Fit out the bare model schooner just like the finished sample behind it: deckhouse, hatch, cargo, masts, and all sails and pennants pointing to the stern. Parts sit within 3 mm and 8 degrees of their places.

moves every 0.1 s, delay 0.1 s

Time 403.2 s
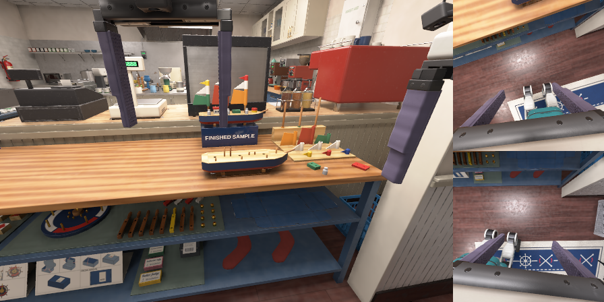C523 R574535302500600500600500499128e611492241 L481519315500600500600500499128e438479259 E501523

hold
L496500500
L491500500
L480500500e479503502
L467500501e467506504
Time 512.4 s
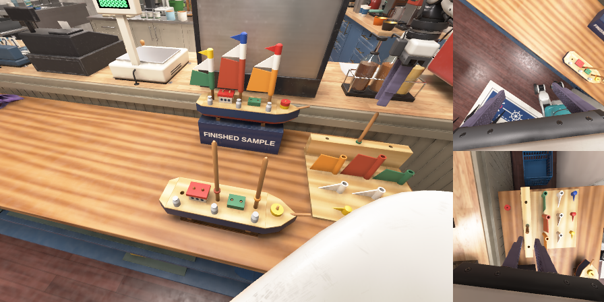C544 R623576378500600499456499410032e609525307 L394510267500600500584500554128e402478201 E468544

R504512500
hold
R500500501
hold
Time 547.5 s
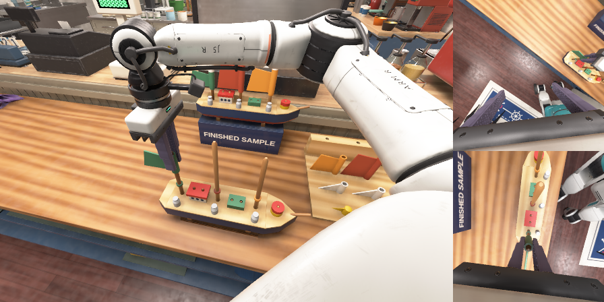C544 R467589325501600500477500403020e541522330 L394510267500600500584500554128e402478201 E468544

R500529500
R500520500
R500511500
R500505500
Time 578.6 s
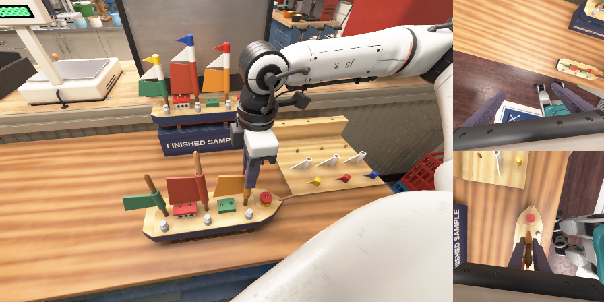C544 R513593316501600500514500401020e587521322 L394510267500600500584500554128e402478201 E468544

R500501500
hold
hold
R500500500500500500513
hold
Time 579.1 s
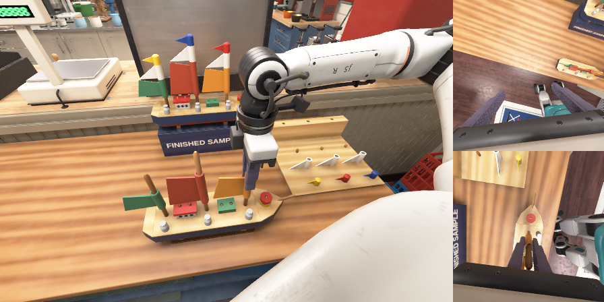C544 R513594316501600500514500401020e588522322 L394510267500600500584500554128e402478201 E468544

hold
hold
R500497500
R500491500
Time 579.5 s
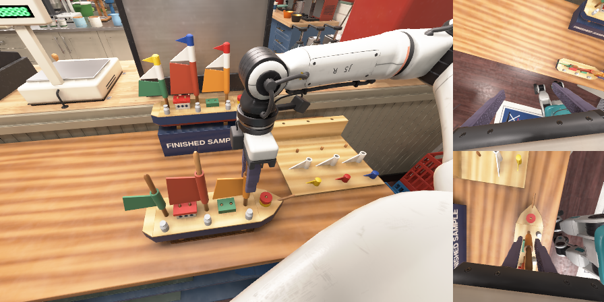C544 R513594316501600500514500401033e588522322 L394510267500600500584500554128e402478201 E468544

R499480500
R499468500
R500458500e499483496
R500453500e498480495
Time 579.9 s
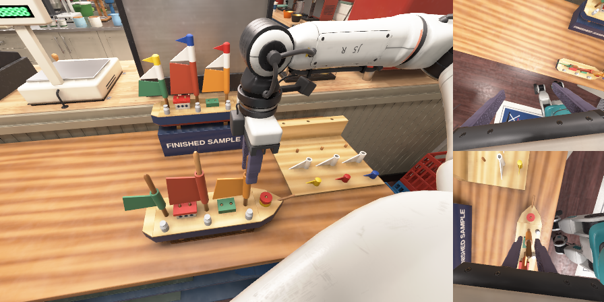C544 R513581316500600500514500401033e588517321 L394510267500600500584500554128e402478201 E468544

R500451501499500499503e496481496
R501450501e495482496
R507456506e500487495
R517470513e509497494
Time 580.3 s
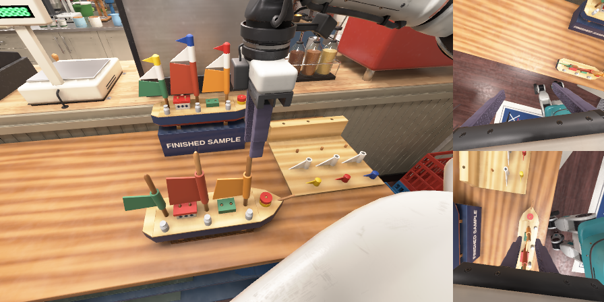C544 R514560317501600499514499401036e587510319 L394510267500600500584500554128e402478201 E468544

R526491520e518508493
R531515525501500499500
R533531526
R534536526
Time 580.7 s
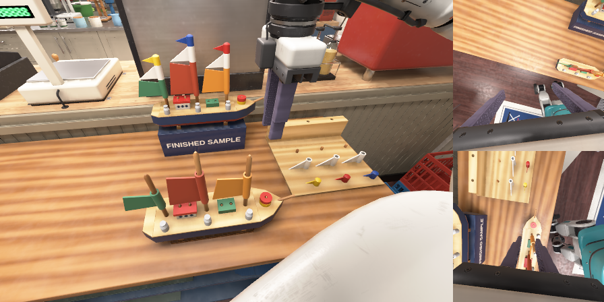C544 R525562326501600500514500401036e594514317 L394510267500600500584500554128e402478201 E468544

R534536526
R533537526
R532537526
R533536526
